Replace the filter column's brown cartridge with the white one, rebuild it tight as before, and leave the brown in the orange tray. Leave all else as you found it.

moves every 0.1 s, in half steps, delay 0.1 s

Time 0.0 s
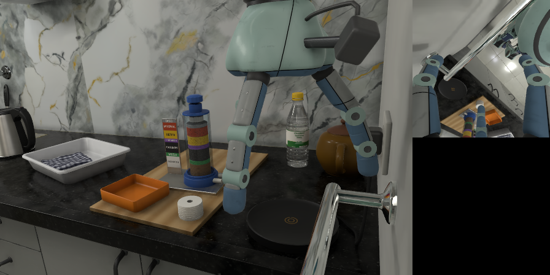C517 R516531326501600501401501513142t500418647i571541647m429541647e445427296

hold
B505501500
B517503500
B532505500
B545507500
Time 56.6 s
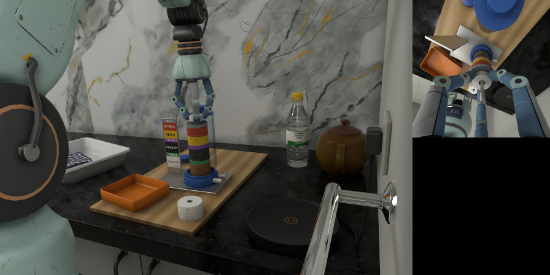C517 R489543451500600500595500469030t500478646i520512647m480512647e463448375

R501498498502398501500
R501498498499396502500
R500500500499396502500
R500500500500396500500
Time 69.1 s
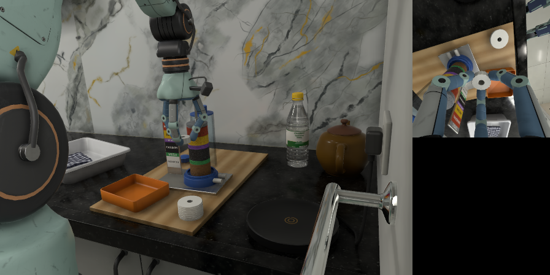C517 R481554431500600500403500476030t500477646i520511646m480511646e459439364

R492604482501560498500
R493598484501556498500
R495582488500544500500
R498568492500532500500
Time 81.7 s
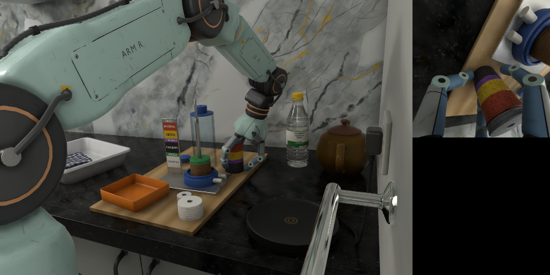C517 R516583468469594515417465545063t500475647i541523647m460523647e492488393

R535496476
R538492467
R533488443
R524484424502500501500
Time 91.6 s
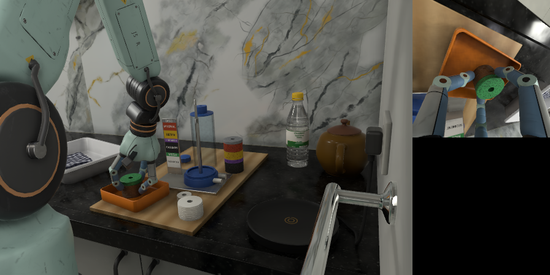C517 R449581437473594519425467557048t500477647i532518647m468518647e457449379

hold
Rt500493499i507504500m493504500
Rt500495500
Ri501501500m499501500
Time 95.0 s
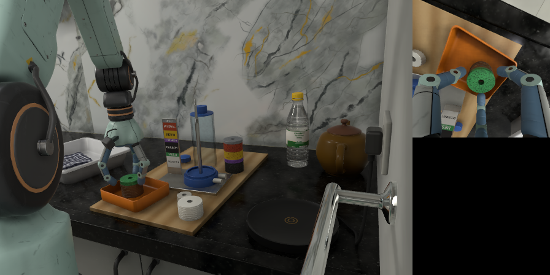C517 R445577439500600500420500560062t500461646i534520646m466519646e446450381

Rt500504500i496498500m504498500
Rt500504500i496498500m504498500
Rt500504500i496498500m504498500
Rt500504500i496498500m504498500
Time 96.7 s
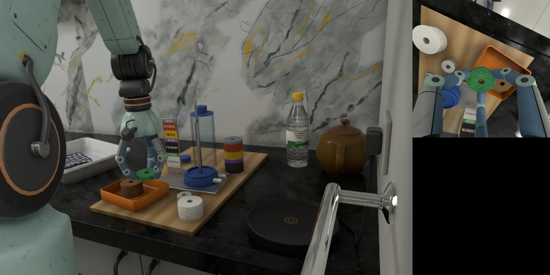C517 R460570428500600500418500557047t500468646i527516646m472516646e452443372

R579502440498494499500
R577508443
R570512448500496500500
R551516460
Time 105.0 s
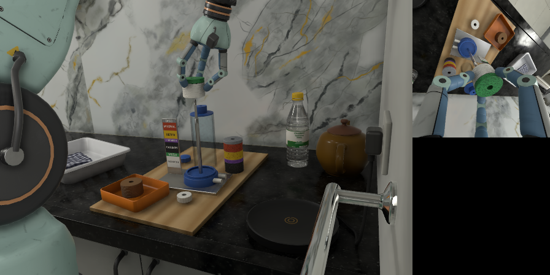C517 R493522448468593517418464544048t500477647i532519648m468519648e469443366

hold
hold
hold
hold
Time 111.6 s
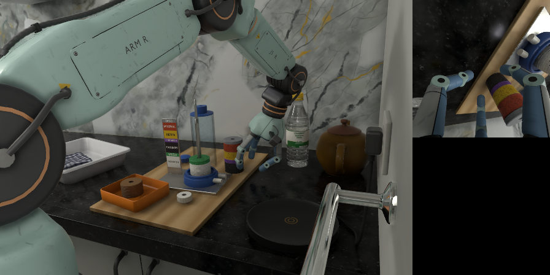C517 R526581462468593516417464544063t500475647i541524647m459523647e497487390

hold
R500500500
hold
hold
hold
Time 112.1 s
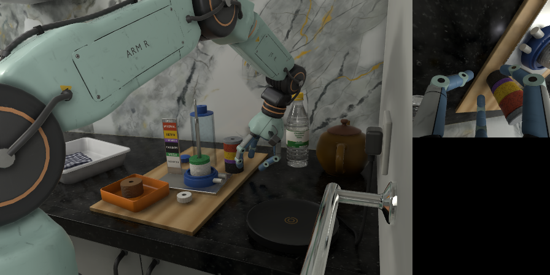C517 R526581463469593517418464544063t500475647i541524647m459523647e497488390

hold
R490502506
R477504512
R466504519499500502500
R460502521
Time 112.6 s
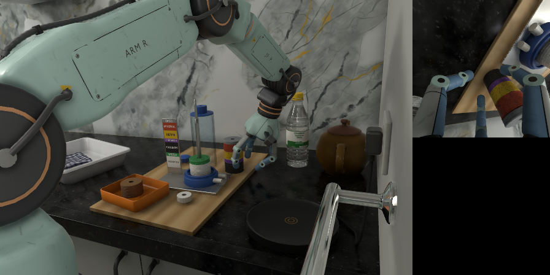C517 R523582465468593517418464544063t500475647i541524647m459523647e496487391

R467506518
R480508511
R490506506
hold
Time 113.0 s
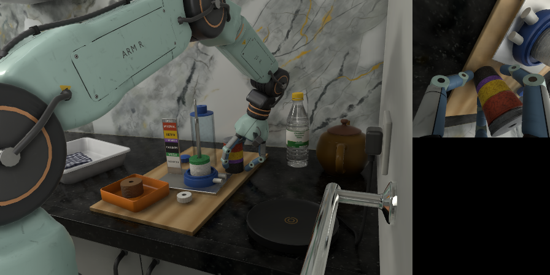C517 R516583468468593517418464544063t500475647i541524647m459523647e492488393

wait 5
Rt500502500i493496500m507496500
hold
Ri493496500m507496500
Ri494496500m507497500
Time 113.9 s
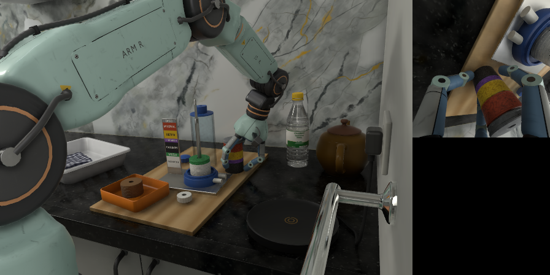C517 R516583468468593517418464544056t500477647i536521647m463521647e492487393

Ri495497500m505497500
Rm507497499
Ri493496499m508496498
Ri492496498m509496498
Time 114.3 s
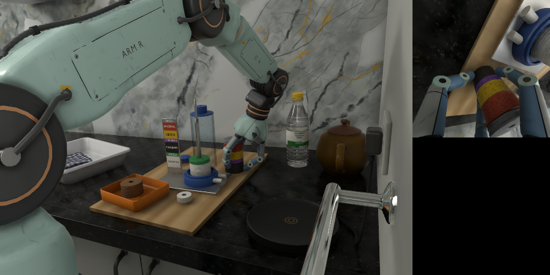C517 R516583468468593517418464544049t500477647i533518647m467518647e492487393

Ri491496498m509497498
Ri490497498m510498498
Ri490499498m511499498
Ri489500498m511500498
R500498500
R500486500
R500470500
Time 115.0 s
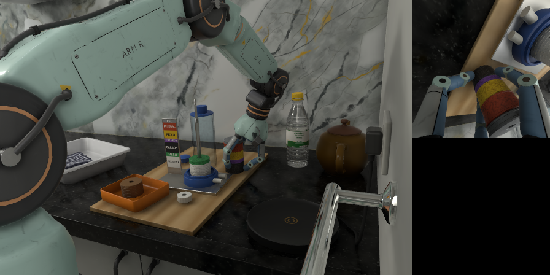C517 R516583468468593517418464544048t500477647i532518647m468518647e492487393

R498446496
R494424494
R489406491
R487394490
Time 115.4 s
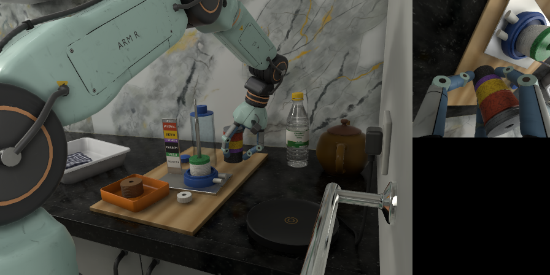C517 R515572467468593517418464544048t500477647i532518647m468518647e490481391

R485388486
R485386486
R483388485502500501500
R480392483
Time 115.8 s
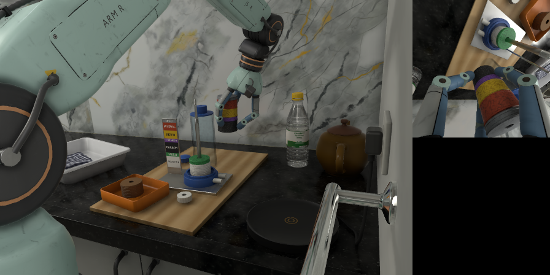C517 R512548465468593517418464544048t500477647i532518647m468518647e486467385

R473394479
R467404474
R461426468
R455450462
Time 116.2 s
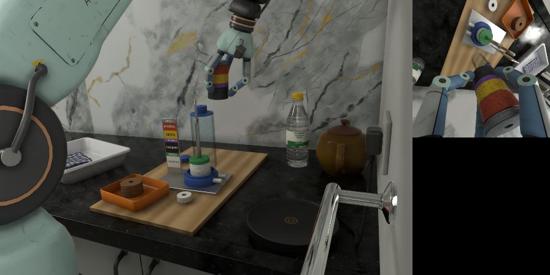C517 R506526460468593518418463544048t500477647i532518647m468518647e479455377

R450478459
R450500459
R463516469
R480520483
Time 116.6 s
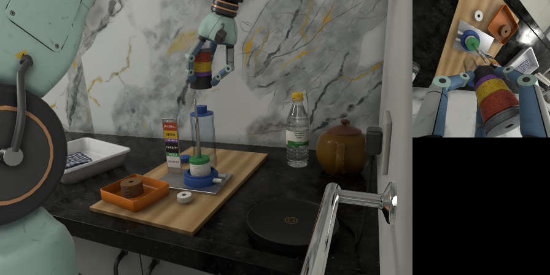C517 R495521450468593518418463544048t500477647i532518647m468518647e470444367

R492514493
hold
hold
hold
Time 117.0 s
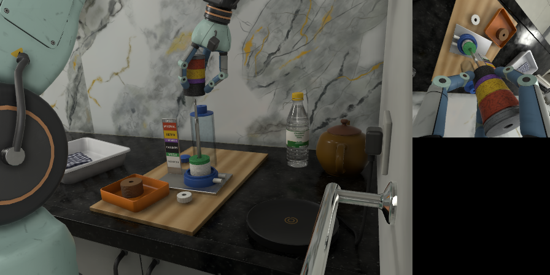C517 R493523449468593518418463544048t500477647i532518647m468518647e470443366

hold
hold
hold
R498516499496500495500
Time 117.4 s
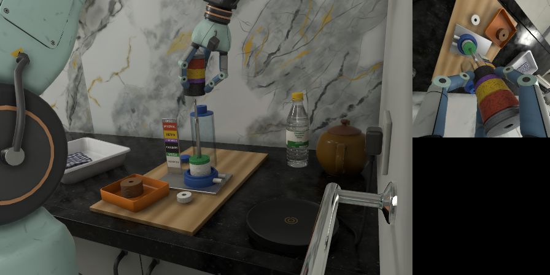C517 R493523449468593518418463544048t500477647i532518647m468518647e470443366

R497534501493500489500
R497548501
R498554499
R501550498
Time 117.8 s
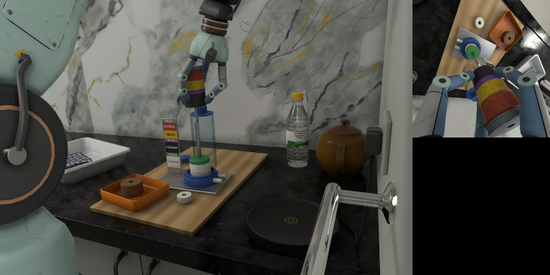C517 R492532449472595514416469545048t500477647i532518647m468518647e469444368

R501540498
R500522500
hold
hold
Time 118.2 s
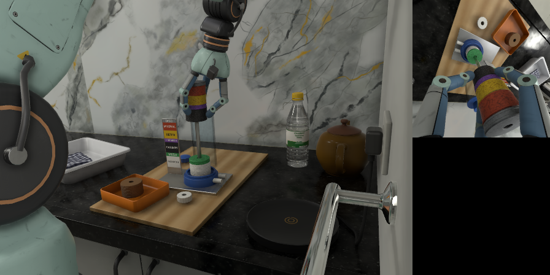C517 R493539449472595514416469545048t500477647i532518647m468518647e470446370

hold
hold
R500510500498500499500
R499522502498500496500
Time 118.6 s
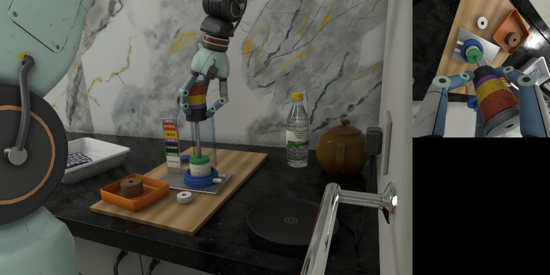C517 R493539449473595515416469545048t500477647i532518647m468518647e470446370

R499516502
R500504500
hold
hold
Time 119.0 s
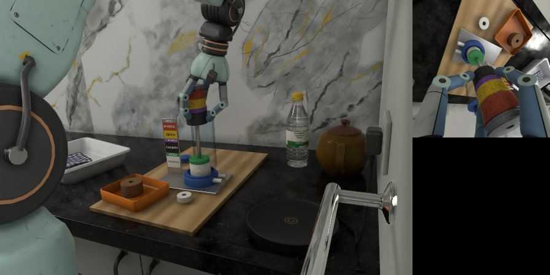C517 R493542449474596514416471545048t500477647i532518647m468518647e470447372

hold
R500498500502500504500
R501494498505500507500
R501496498505500507500
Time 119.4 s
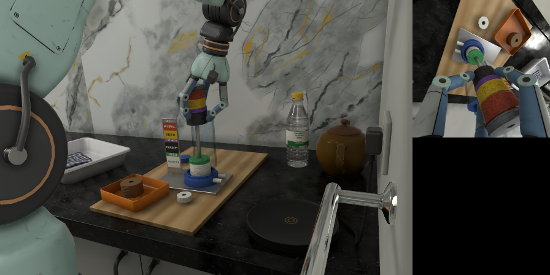C517 R493541449472595515416468545048t500477647i532518647m468518647e471447371

R501500498
R500506500
R500508500
hold
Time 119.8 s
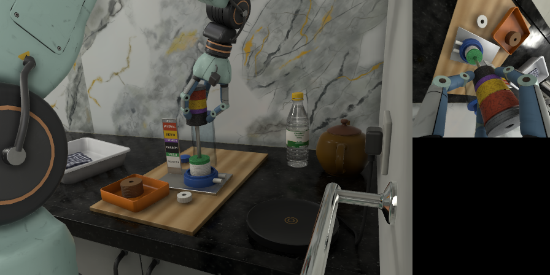C517 R493542449470594516417466544048t500477647i532518647m468518647e472447371

hold
hold
hold
hold
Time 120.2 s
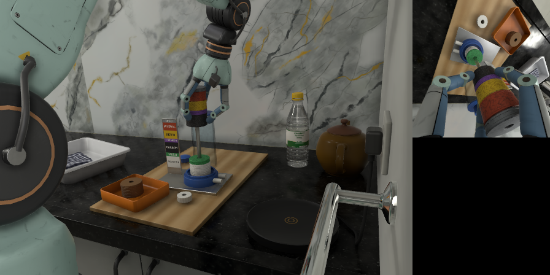C517 R493542449470594516417466544048t500477647i532518647m468518647e472447371

R500498500498500499500
R500498500498500496500
R500498500497500494500
hold
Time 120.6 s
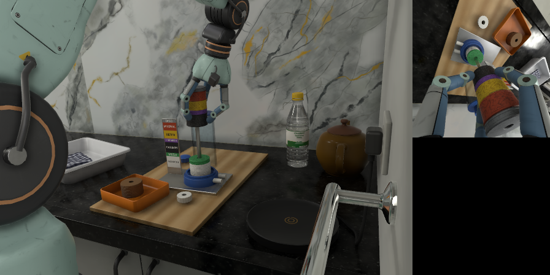C517 R493542449472595515416469545048t500477647i532518647m468518647e471447371

R500506500499500497500
R500516500498500499500
R498522499
R500522500
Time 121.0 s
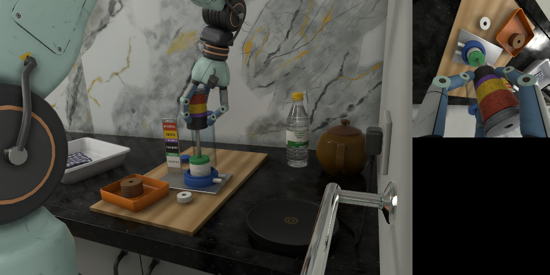C517 R493545449473595514416470545048t500477647i532518647m468518647e471448372

R500522500
R500524500
R501534498
R501546498
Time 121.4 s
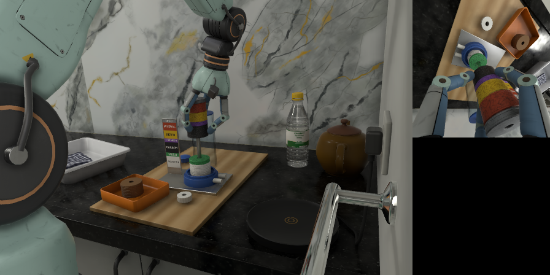C517 R493550449473595514416470545048t500477647i532518647m468518647e472449374

R500554500
R500554500
R499542497
R499528497
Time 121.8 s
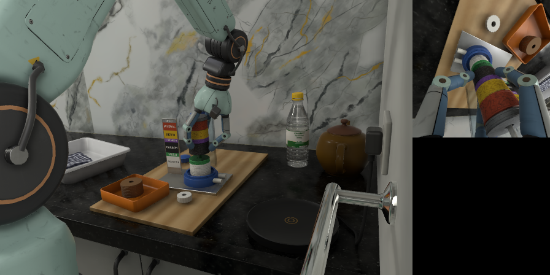C517 R493562449473595514416470545049t500477647i532519647m468519647e474453378

R498514499
hold
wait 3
Rt500498500i507504500m493504500
Ri508504501m492504501
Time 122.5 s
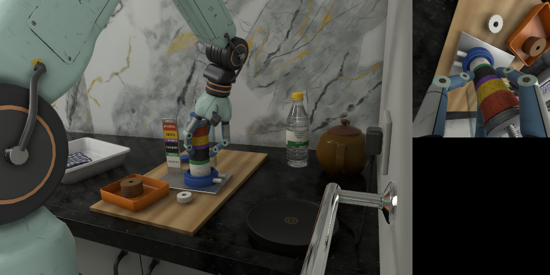C517 R493565449473595514416469545049t500477647i532519647m468519647e475455379

Ri508505501m492505501
Ri507504500m493504500
Ri503502499m497502499
Ri501500499m499500499
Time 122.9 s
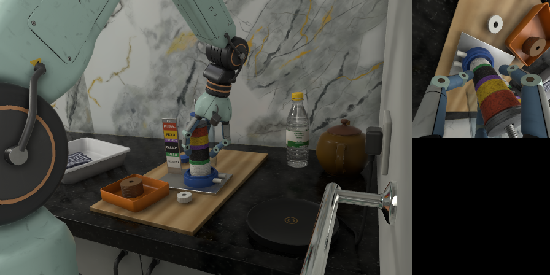C517 R493565449473595514416469545062t500475647i540523648m460524648e475455379

Rm501499499
hold
Ri500500499
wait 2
R513500494t500494500i490494500m510494500
R529498487
R541496477i490494500m511494500
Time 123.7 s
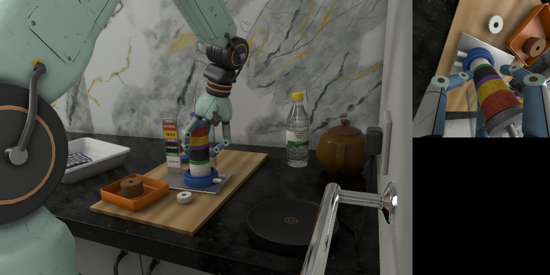C517 R494565448473595514416470545062t500474647i539523647m461523647e475455379

R547498472t500500499i498499499m502499499
R539502460500498496500t500509497i491495497m509495497
R528506447498494492500t500502499i497498499m504498499
R520510426495492488500t500508498i488493497m513492496
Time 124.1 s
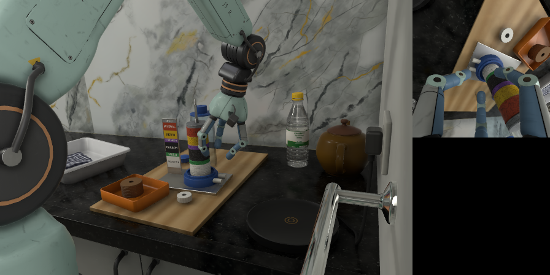C517 R504565440475596513415472544044t500474645i528516645m472516646e479453375

R513516410495492485500t500494502i500500502m500500502
R504520410495492485500m498501502
R493522417494492487500m495503502
R475524444494492490500
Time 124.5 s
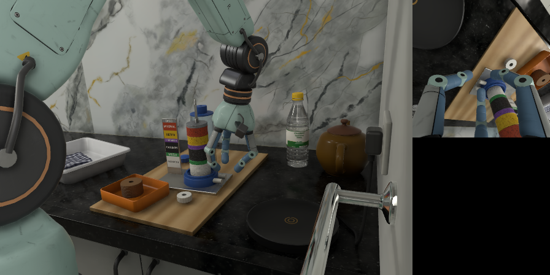C517 R506568424483598510410481540041t500472646i525514646m476514646e477448369

R456524472494492490500
R434524506494492490500
R419524532494492487500
R418522542494492487500
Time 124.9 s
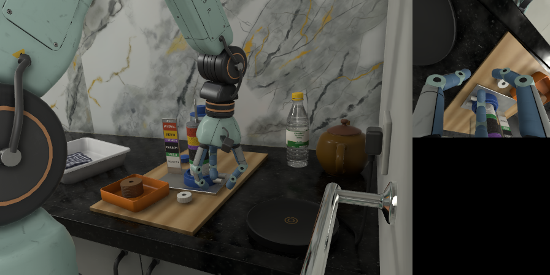C517 R497574417491599505407489535045t500469647i527515647m474515646e471445368

R425518542494492490500
R446514533495494493500
R465508521499496495500
R482504511499498497500
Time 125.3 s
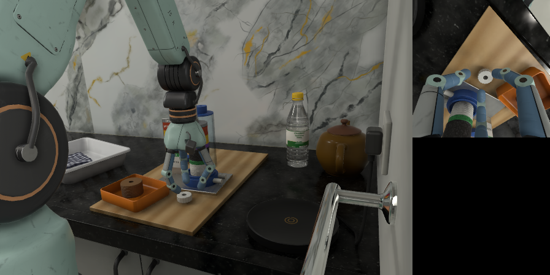C517 R482578425499600500405499530045t500469647i527515647m474515646e463447375

hold
hold
hold
hold
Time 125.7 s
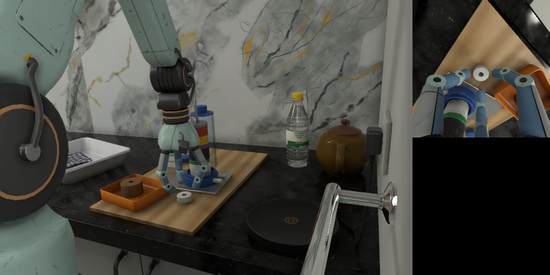C517 R479578426500600500404500529045t500469647i527515647m474515646e462448376

hold
hold
R500514500
R499528497
R499532497
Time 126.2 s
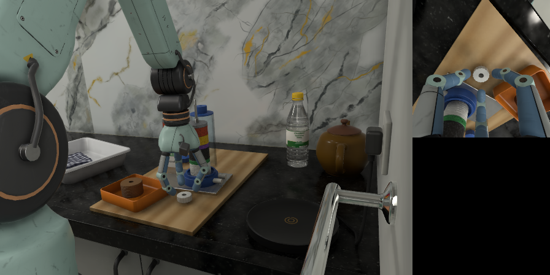C517 R479580426500600500404500529045t500469647i527515647m474515646e462448376

R500528500
R500518500
hold
hold
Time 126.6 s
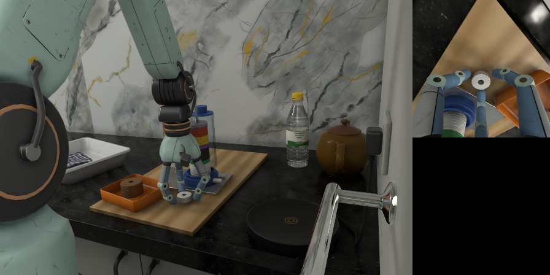C517 R479585426500600500404500529045t500469647i527515647m474515646e463451380

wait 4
Rt500505500i495497500m504498500
hold
Rt500505500i495497500m504498500
Rt500505500i495497500m504498500
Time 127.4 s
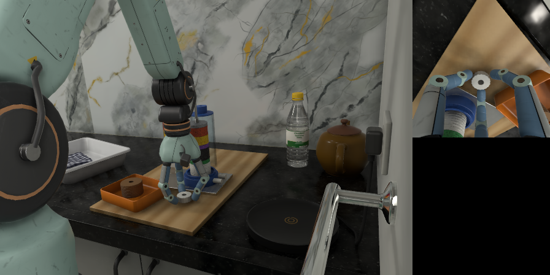C517 R479585426500600500404500529038t500473647i523513647m476514646e463451380

Rt500505500i495497500m504498500
Rt500505500i495497500m504497500
Rt500502499i497498499m502498499
Rt500505497i493496496m506496497
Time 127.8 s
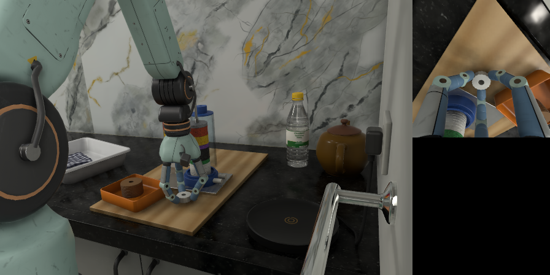C517 R479585426500600500404500529032t500477647i520511648m478513647e463451380

Rt500508496i489494494m511494495
Rt500510496i489494494m512494495
R500492500t500509497i490494495
R500474500500498500500
